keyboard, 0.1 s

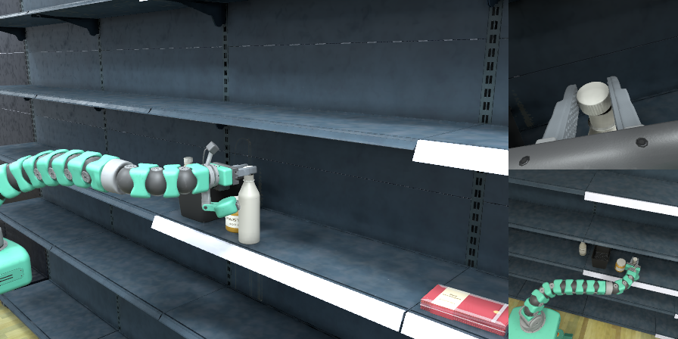R -19 317 1422, 80 -1 60, 60 -2 -80, 32. Camera 541, 0 22 98, 100 0 0

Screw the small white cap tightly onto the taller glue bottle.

> x10
